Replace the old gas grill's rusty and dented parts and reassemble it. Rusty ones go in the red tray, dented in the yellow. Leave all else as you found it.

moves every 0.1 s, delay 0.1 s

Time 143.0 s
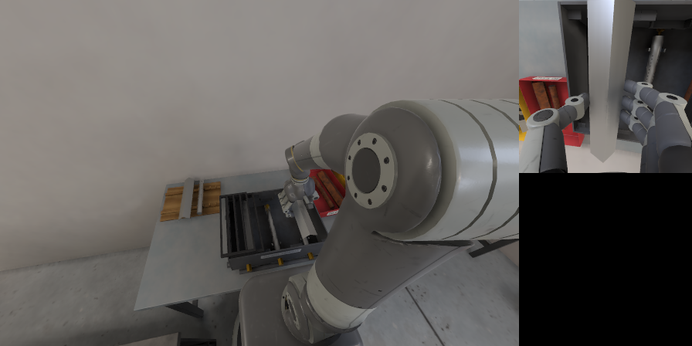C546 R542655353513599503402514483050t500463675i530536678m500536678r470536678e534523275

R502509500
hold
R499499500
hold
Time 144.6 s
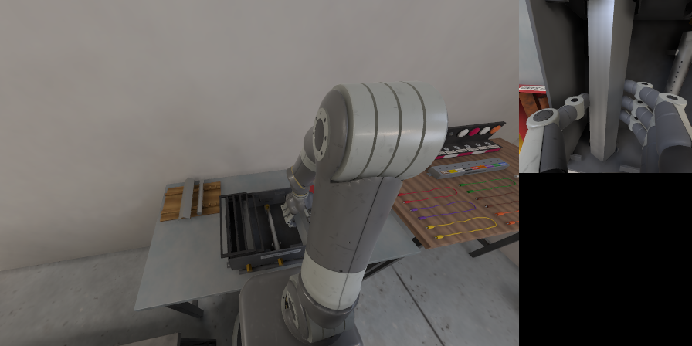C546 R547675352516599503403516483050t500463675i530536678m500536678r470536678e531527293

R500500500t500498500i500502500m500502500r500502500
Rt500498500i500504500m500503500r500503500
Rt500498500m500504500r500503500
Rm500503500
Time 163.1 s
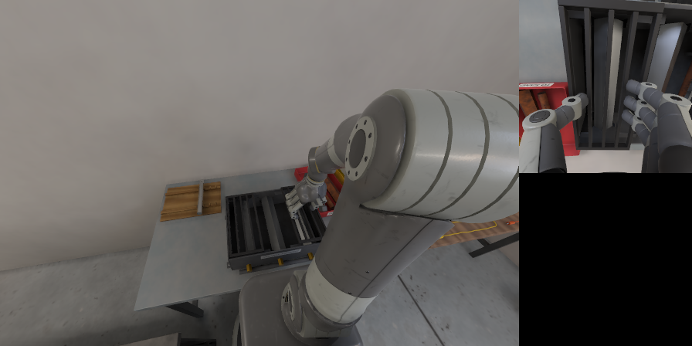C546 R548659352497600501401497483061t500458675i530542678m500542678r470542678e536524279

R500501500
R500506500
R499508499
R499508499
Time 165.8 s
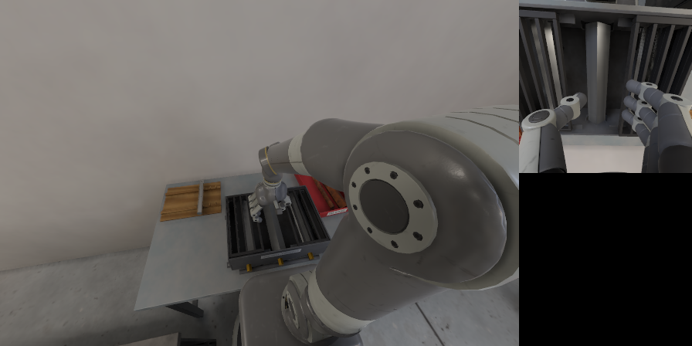C546 R508652345497600500401497483065t500454676i530543678m500543678r470543678e533523270

R457500492
R463501493
R474501496
R484501498499499501500
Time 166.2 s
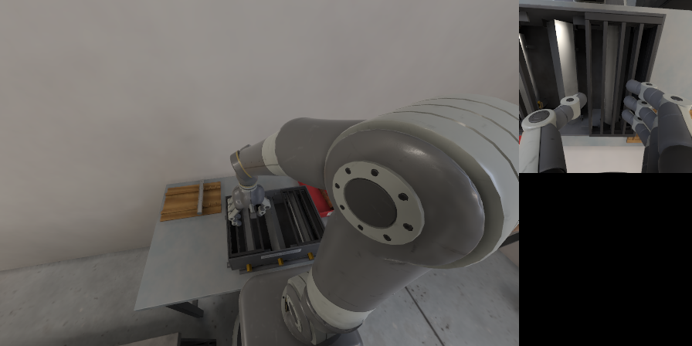C546 R489652342497600500401497483065t500454676i530543678m500543678r470543678e530523274

R492501499
R497500500500500501500
hold
hold
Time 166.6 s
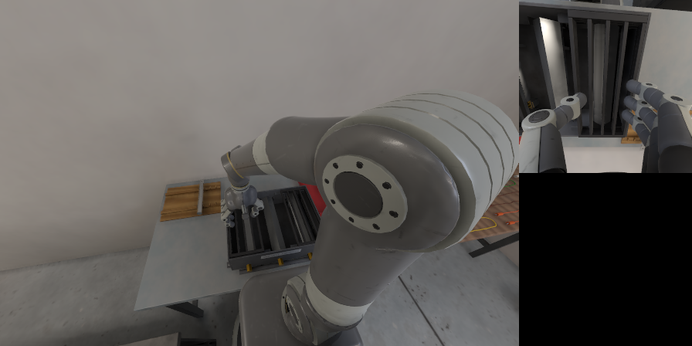C546 R484653341496600499402496483065t500454676i530543678m500543678r470543678e529523276

R501500500
hold
hold
R501506500
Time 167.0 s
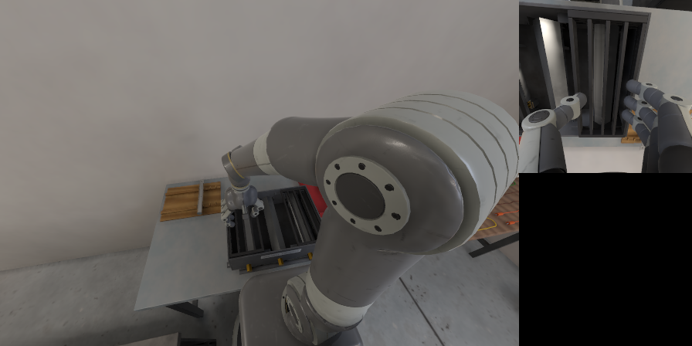C546 R484653341496600499402496483065t500454676i530543678m500543678r470543678e529523275

R501513500
R501517500
R500517500
R500514500
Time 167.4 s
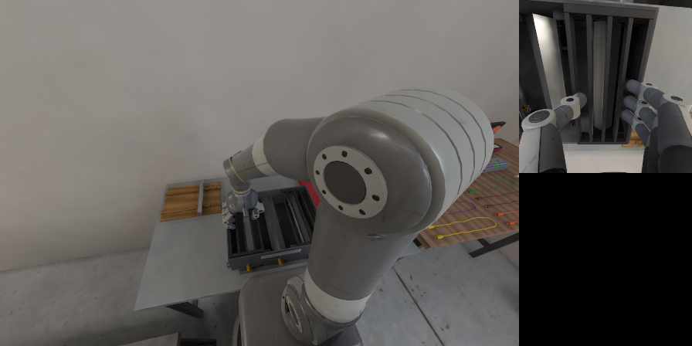C546 R484658341496600499402496483065t500454676i530543678m500543678r470543678e527524279

R500511500
R501510499
R501511499t500499501i500496500m500496500r500496500
R500511499t500500501i500500501m500499500r500499500
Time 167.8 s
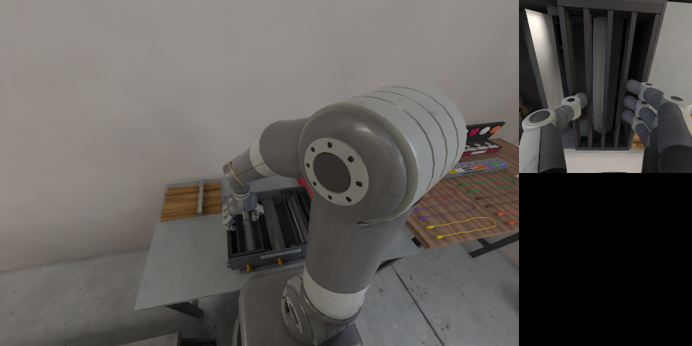C546 R484662342497600500402497483063t500457675i530543678m500543678r470543678e526524282

Rt500511499i500495500m500495500r500494499
Rt500522495i500489498m500489498r500489498
Rt500531492i500484497m500484497r500484497
Rt500530492
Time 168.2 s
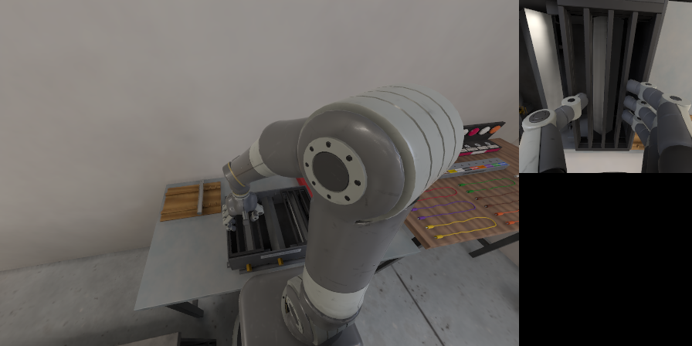C546 R484662342497600500402497483061t500458675i530542678m500542678r470542678e526525283

hold
R501509499
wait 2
R501506499
R501503499
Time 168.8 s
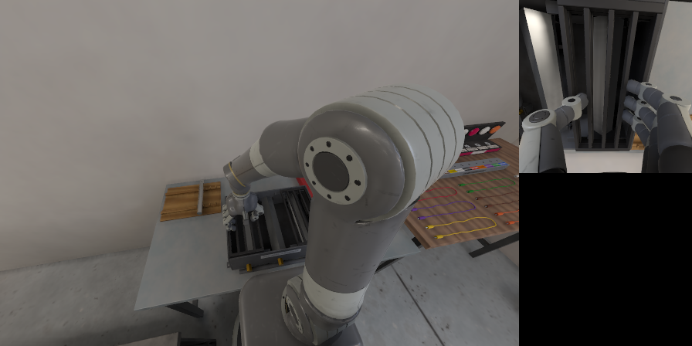C546 R484662342497600500402497483060t500458674i530542678m500542678r470542678e526525282

R501499499
R501496499
R500492499
R500489500
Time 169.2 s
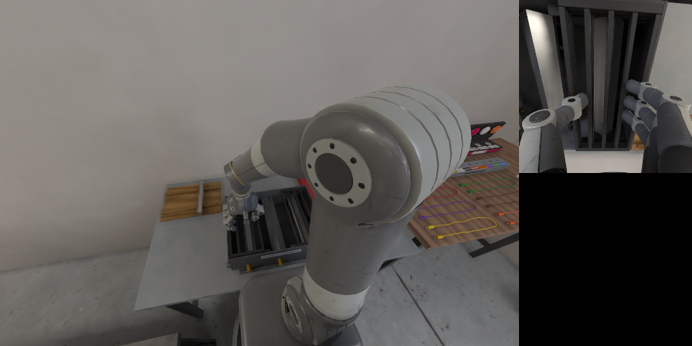C546 R485661341497600499402497483061t500458675i530542678m500542678r470542678e527524281

R500490500
hold
R500494500
hold
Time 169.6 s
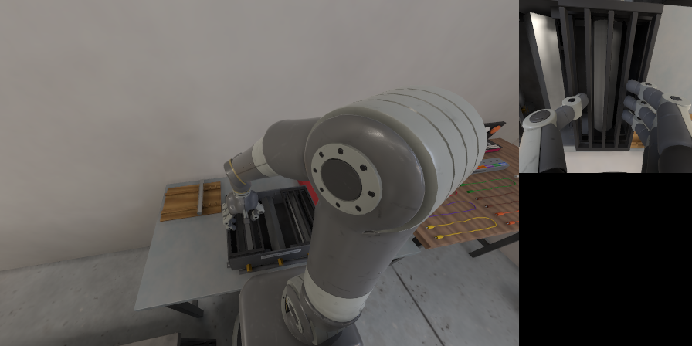C546 R485659341496600499402496483061t500458675i530542678m500542678r470542678e527524279

hold
R507493502
R515488503
R526487504
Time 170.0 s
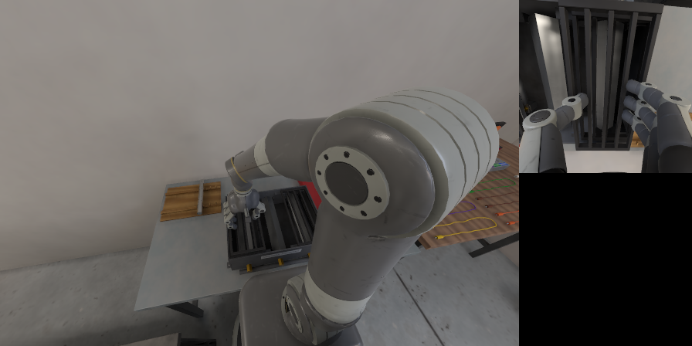C546 R486658341496600499402496483061t500458675i530542678m500542678r470542678e528524278

R534490505
R539494507
R541495507500500499500
R541496507
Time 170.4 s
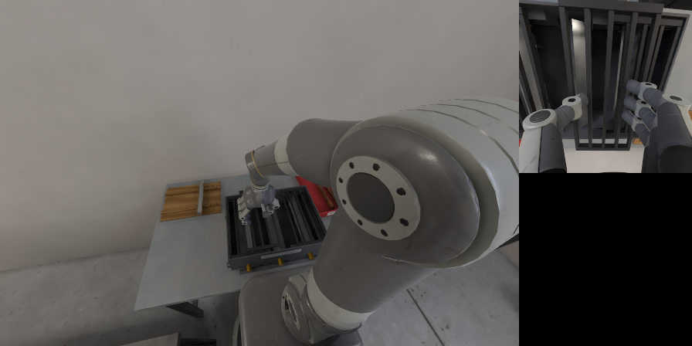C546 R502654344496600499402496483061t500458675i530542678m500542678r470542678e531523273

R540497507
R541497507
R541497508
R541498507
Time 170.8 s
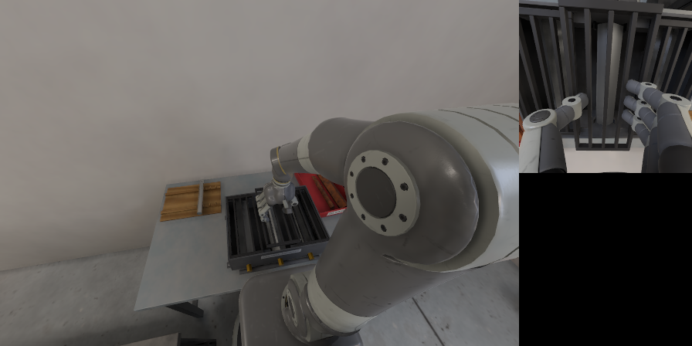C546 R520654347496600499402496483061t500458675i530542678m500542678r470542678e533523271

R539499507
R536500507500501498500
R532500506
R525500504501500499500
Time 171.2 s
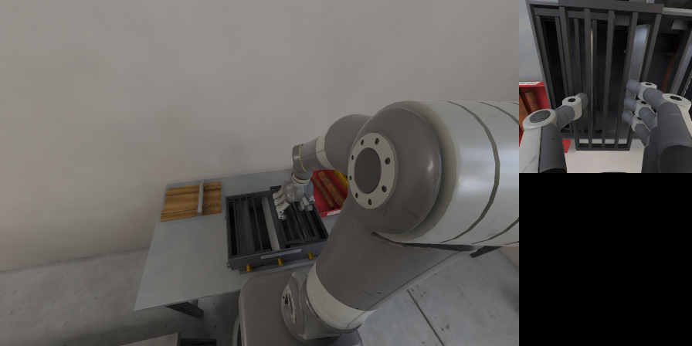C546 R537655350497600499401497483061t500458675i530542678m500542678r470542678e535523274

R519500503
R516501503
R515502503
R511505502
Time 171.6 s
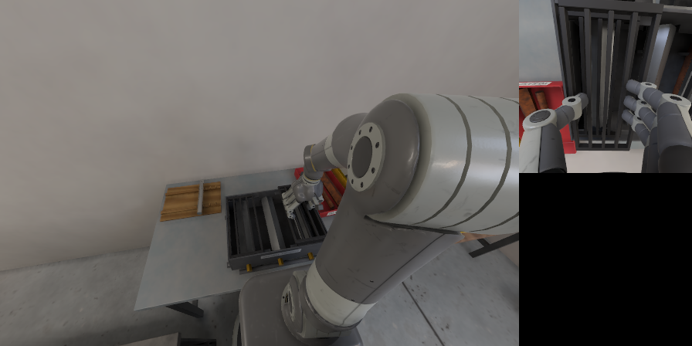C546 R545656352497600500401497483061t500458675i530542678m500542678r470542678e536523277

R508508501
R504508500
R501509499t500522495i500488498m500488498r500488498
Rt500508499i500496500m500496500r500496500
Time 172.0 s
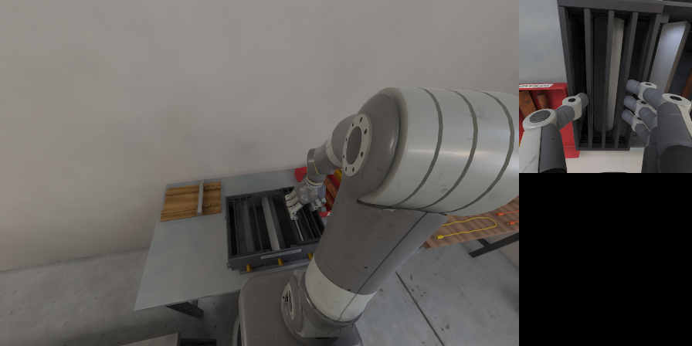C546 R548660352497600500401497483061t500458675i530542678m500542678r470542678e536524281

Rt500499500i500501500m500501500r500501500
Rt500498500i500502500m500502500r500502500
Rt500499500
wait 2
R500492500
R498484500t500498500
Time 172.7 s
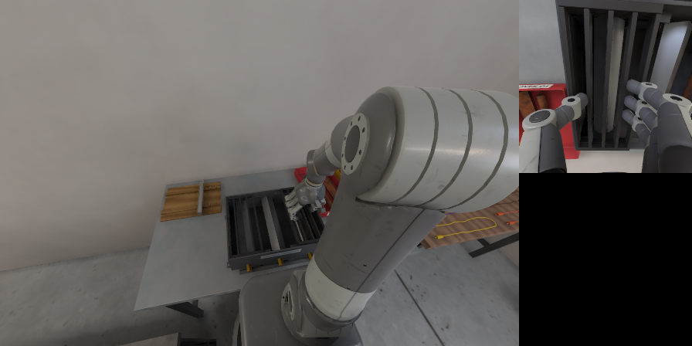C546 R548661352497600500401497483063t500457675i530543678m500543678r470544678e536524282

R491480498
R480482496t500498500i500499500m500499500r500499500
R467487494
R456491492
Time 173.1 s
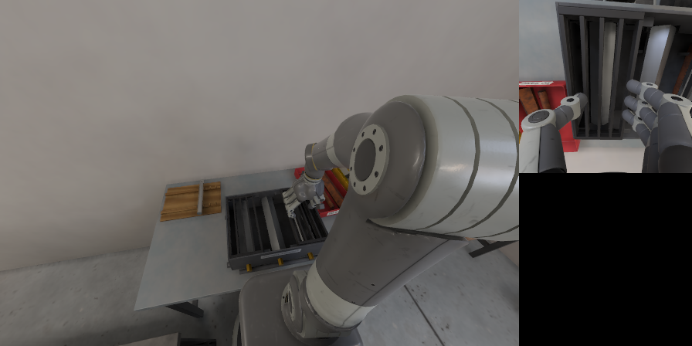C546 R545655352497600500401497483065t500456675i530544678m500544678r470544678e535523275

R449495491t500499501
R447498491
R446499491499500501500
R446500491
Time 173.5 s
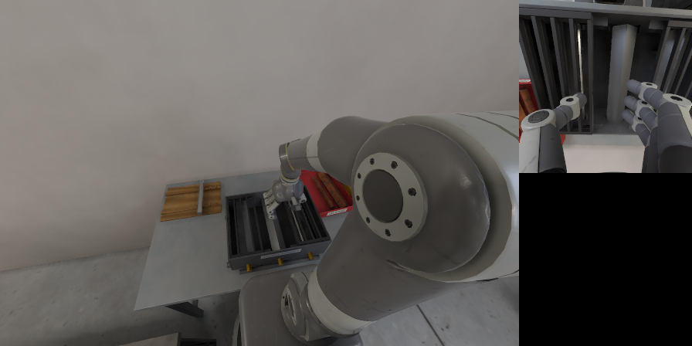C546 R525651348498600500401498483066t500454676i530544678m500544678r470544678e534523269

R446501490
R447503490500499502500
R451505492
R457507493
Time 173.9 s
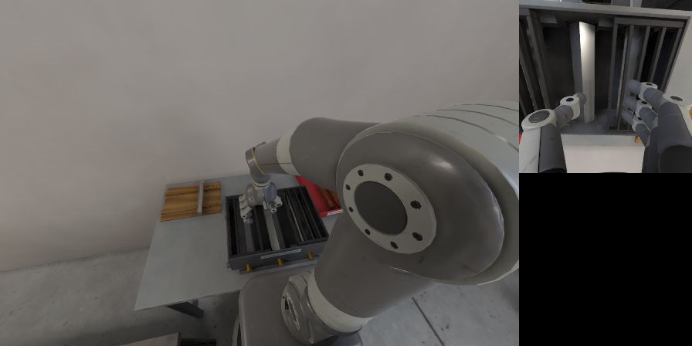C546 R499652344498600500402498483066t500454676i530544678m500544678r470544678e532523271

R470508495
R483509497
R493506499
R498502500
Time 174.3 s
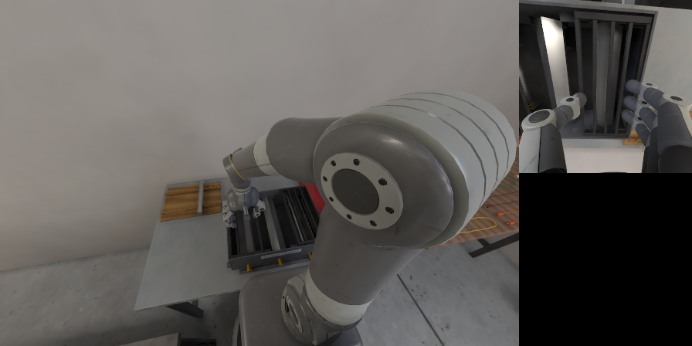C546 R485655341497600500402497483066t500454676i530544678m500544678r470544678e528524277

hold
hold
hold
hold
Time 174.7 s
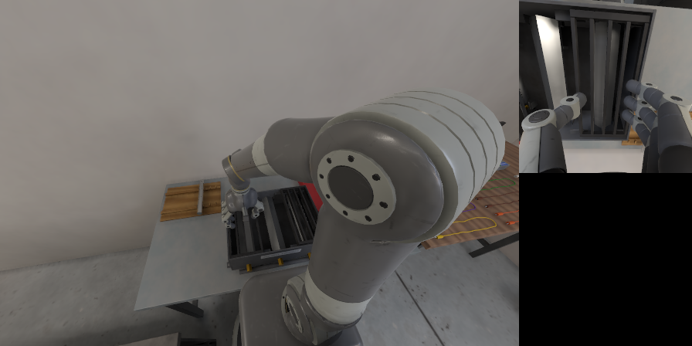C546 R484656341497600500402497483066t500454676i530544678m500544678r470544678e528524277

hold
R499506500
R498513500
R499517500
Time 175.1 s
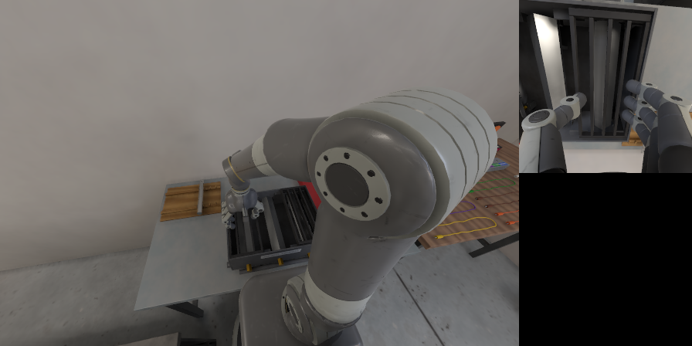C546 R484658341496600500402496482066t500454676i530544678m500544678r470544678e527524278

R500517500
R500514499500500501500
R500512499
R501511500
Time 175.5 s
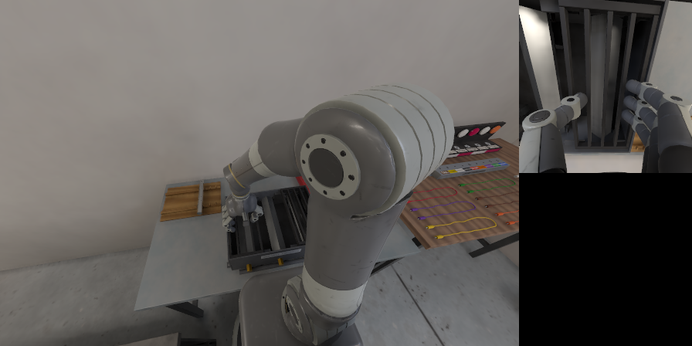C546 R483664341496600499402496482064t500456676i530544678m500544678r470544678e525525284

R501512500t500499500i500496500m500496500r500496500
Rt500500501i500499500m500499500r500499500
Rt500511499i500495499m500495499r500494499
Rt500522496i500489498m500489498r500489498
Rt500530492i500484497m500484497r500484497
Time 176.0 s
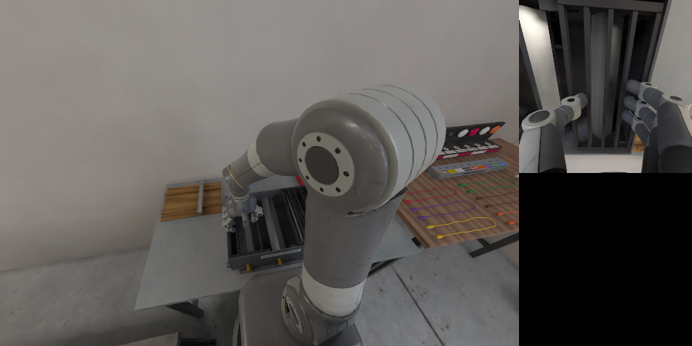C546 R483665342497600500402497483062t500457675i530543678m500543678r470543678e525525285

hold
hold
R500505499499500501500
R500500499
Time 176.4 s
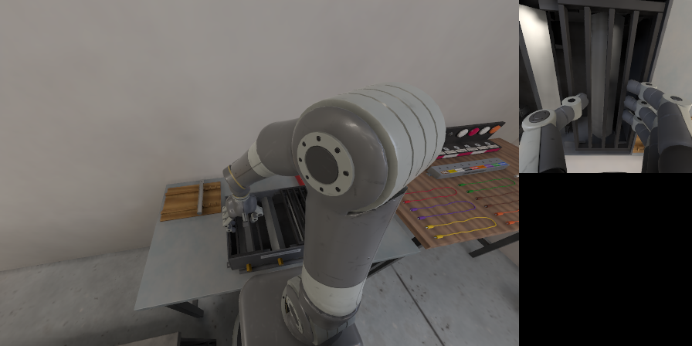C546 R483665342497600500402497483060t500459674i530542677m500542677r470542678e525525285

R501495499
R501489499
R500483500
R500482501
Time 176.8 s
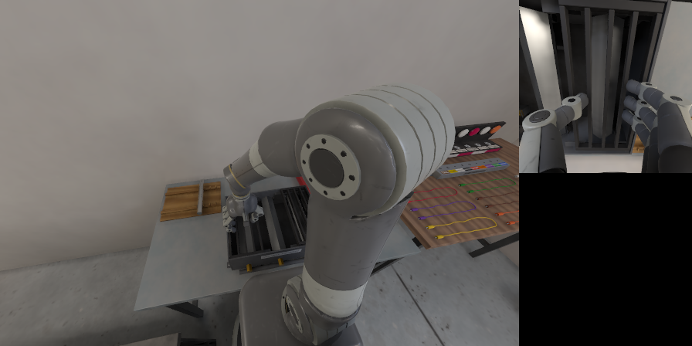C546 R484664341497600499402497483061t500458675i530543678m500543678r470542678e526525283

R500485500
hold
hold
hold
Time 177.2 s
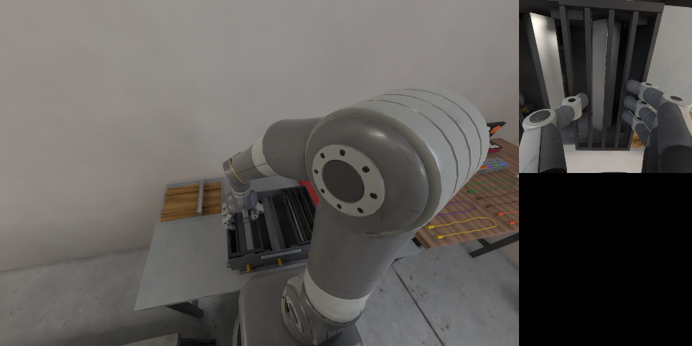C546 R484658341496600499402496483061t500458675i530543678m500543678r470542678e527524279

hold
hold
R508493502
R518489504
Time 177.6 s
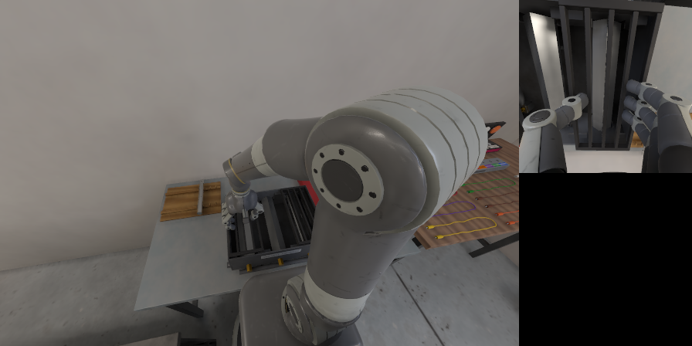C546 R484658341496600499402496483061t500458675i530543678m500543678r470543678e527524279

R529489505
R538491506
R542494507
R544495508500500499500
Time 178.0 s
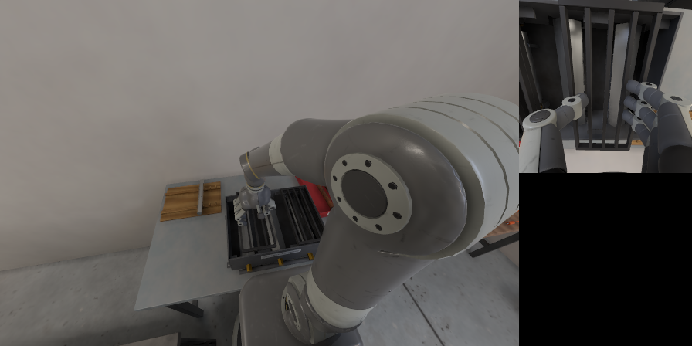C546 R498655344496600499402496483061t500458675i530543678m500543678r470542678e531523274

R544495507
R543496507
R543497507
R543497508
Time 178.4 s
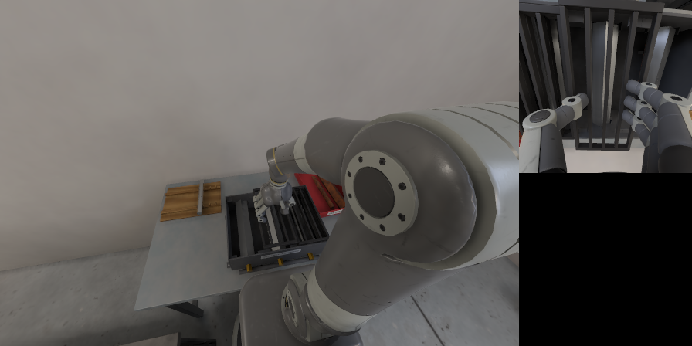C546 R517654347496600499402496482061t500458675i530543678m500543678r470542678e533523272

R543497508
R543497508500501498500
R543497508
R543497508
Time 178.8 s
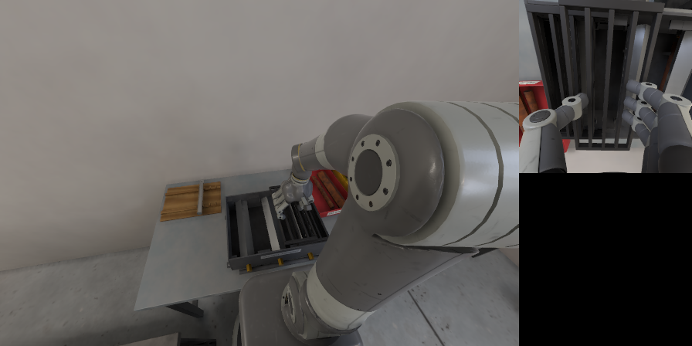C546 R537654350497600499401497483061t500458675i530543678m500543678r470542678e535523273

R539498506501500499500
R533500505
R524502505
R516505503
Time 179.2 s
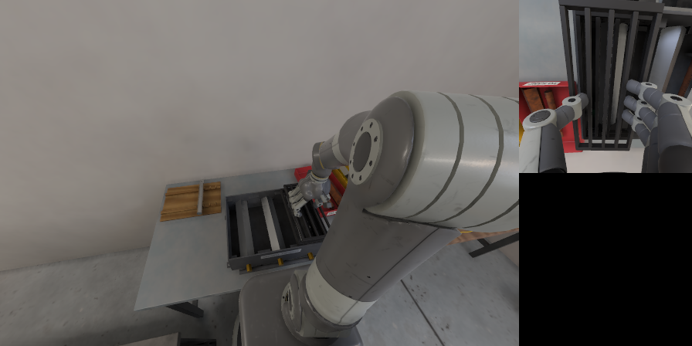C546 R553655353497600500401497483061t500458675i530543678m500543678r470542678e536524278

R508506501
R502508500t500522495i500488498m500488498r500488498
Rt500508499i500496500m500496500r500496500
Rt500499500i500501500m500501500r500501500
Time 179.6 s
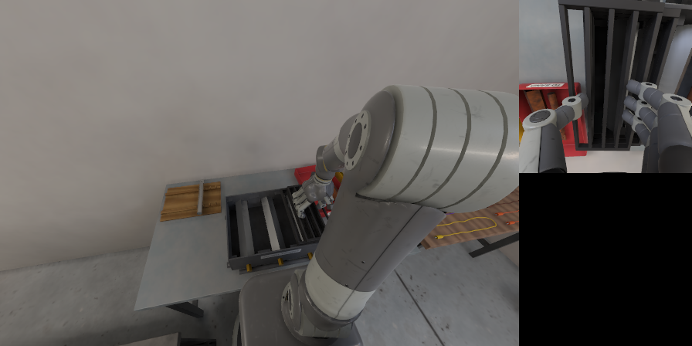C546 R556659354498600500401498483061t500458675i530543678m500543678r470543678e537524283

R500501500t500499500i500501500m500501500r500501500
Rt500499500i500501500m500501500r500501500
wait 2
Ri500501500
Rt500498500m500501500r500501500
R500496499
R499488499i500502500
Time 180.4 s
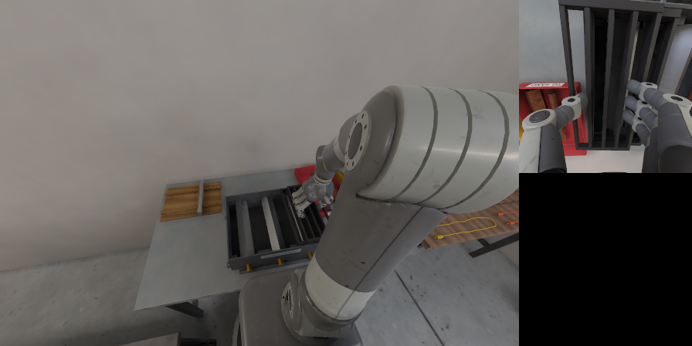C546 R556658354498600500401498483063t500457675i530544678m500544678r470544678e537524283

R494481499m500501500r500501500
R486479497t500499501i500499500m500499500r500499500
R473483495499500501500t500501501
R460488493499500503500t500507500i500496500m500496500r500496500
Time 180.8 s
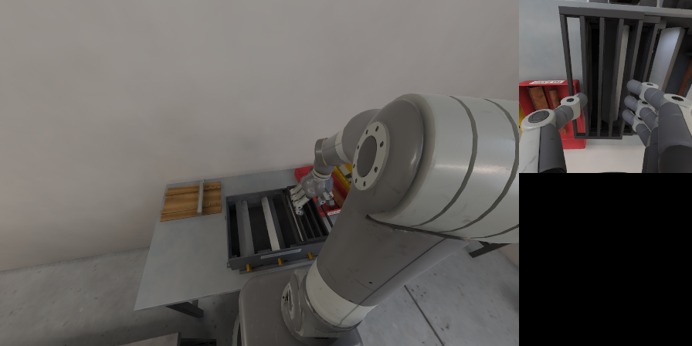C546 R551650353498600500401498483065t500455675i530544678m500544678r470544678e536523276

R452493491499500503500t500503500i500499500m500499500r500498500
R448497490499500503500t500509499i500495500m500495500r500495500
R446499491499500503500t500497500i500499500m500499500r500499500
R446500491499500504500
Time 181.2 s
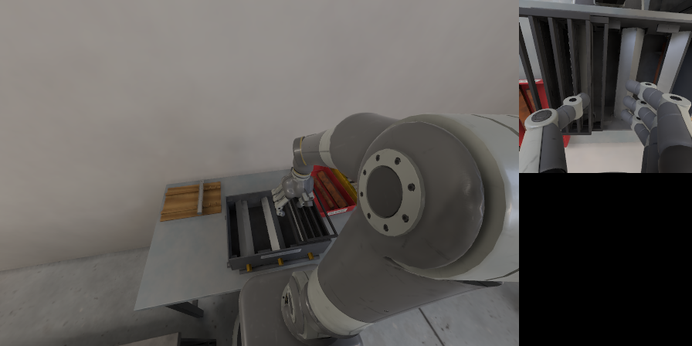C546 R530648349494600499402494483056t500461675i530541678m500541678r470540678e535523269

R447502490499500504500r500501500
R447504490499500504500
R449505491
R452507492500500503500
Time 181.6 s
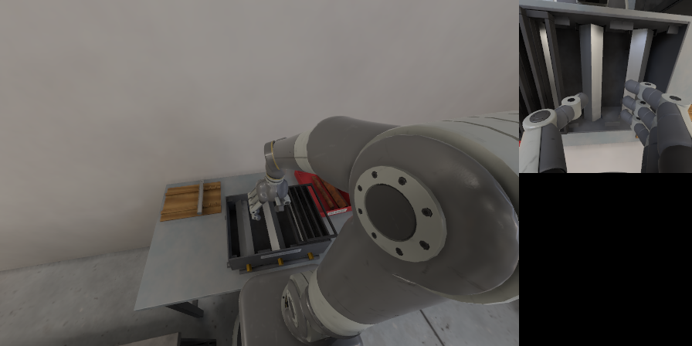C546 R509649346490600498402490484060t500457675i530541678m500541678r470541678e534523268

R457511493500500504500
R463516494
R473522495500499502500
R484527497500500502500
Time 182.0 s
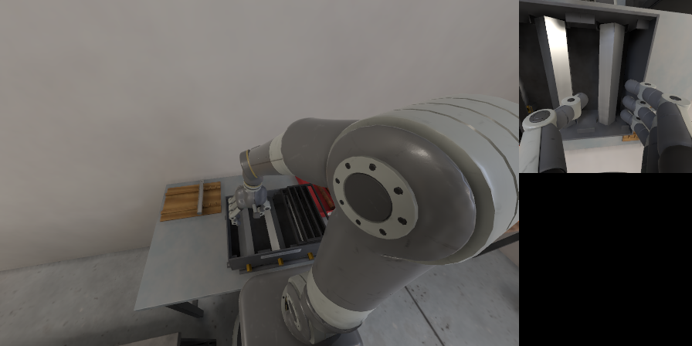C546 R488655342487599498402487483061t500457675i530541678m500541678r470541678e531523274

R494526499
R498521501
R499514500
hold
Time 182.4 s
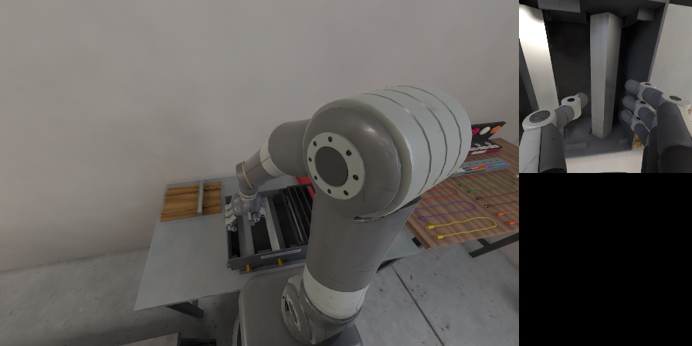C546 R485664341486599498402486484061t500457675i530541678m500541678r470541678e527525283

hold
hold
hold
R500509500
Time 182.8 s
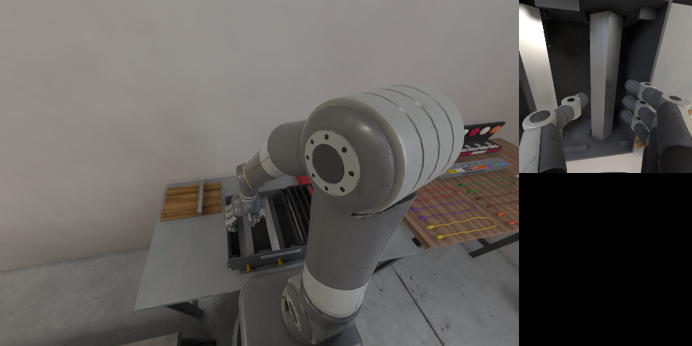C546 R485666341486599498402486484061t500457675i530541678m500541678r470541678e527525284

R500517500500499500500
R500520500
R500519500
R500515500
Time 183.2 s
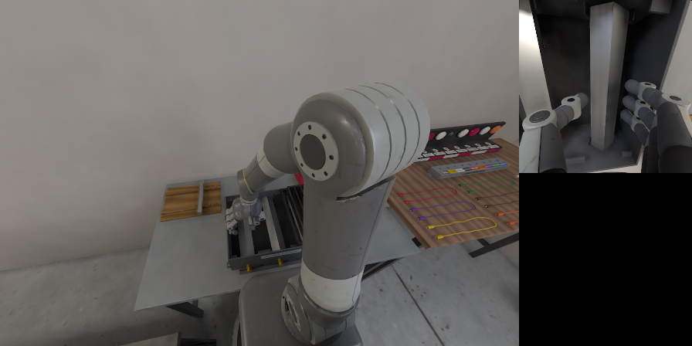C546 R485673341486599497403486483061t500457675i530541678m500541678r470541678e525526289

R500511500t500504500i500496500m500496500r500496500
R500506500t500512500i500488500m500488500r500488500
R500503499i500488500m500488500r500488500
Rt500501500i500500499m500500499r500499500
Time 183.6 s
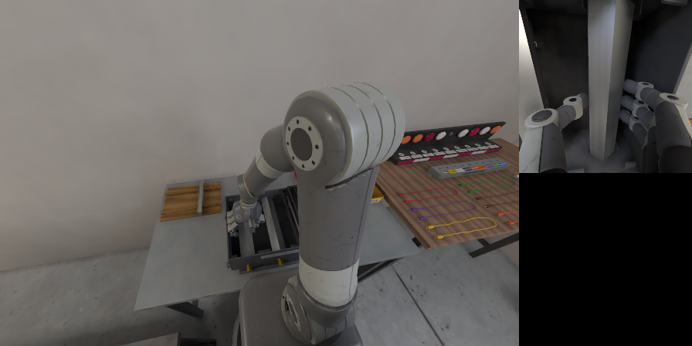C546 R485677341486599498403486483052t500460676i530536678m500536678r470536679e523527294

Rt500512497i500497498m500497498r500496498
Rt500524493i500491497m500490497r500490497
Rt500529490i500486497m500486497r500485496
R500499500m500485497
R500492500t500529491i500483497m500483497r500483496
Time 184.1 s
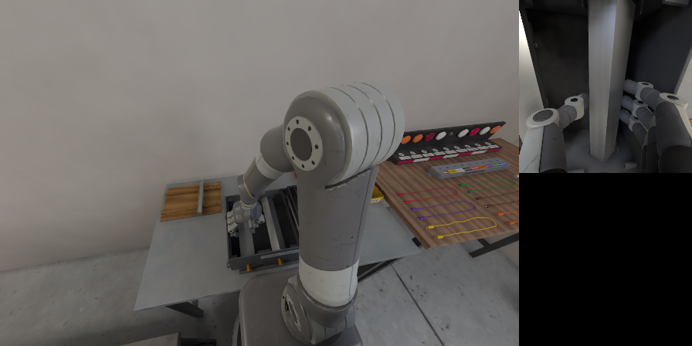C546 R485677341486599498403486483050t500462675i530537677m500536678r470536678e523527294

R500484500
R501477500
R500472500
R500466501
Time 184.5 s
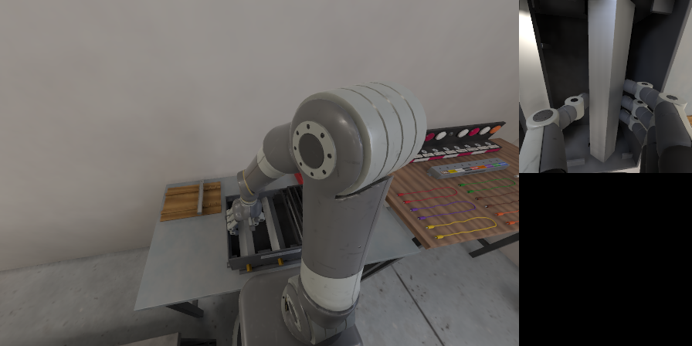C546 R485671341486599498403486482050t500463675i530536678m500536678r470536678e525526288

R498462502
R486467507
R472477512
R461487518
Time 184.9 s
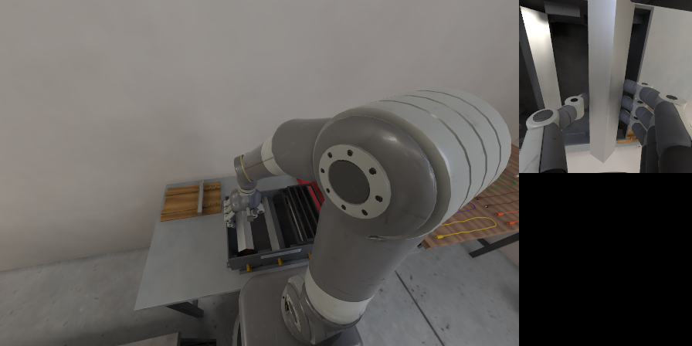C546 R482656343486599498403485483050t500462675i530536678m500536678r470536678e528524278

R455493521
R452496522
R452498523
R451500522
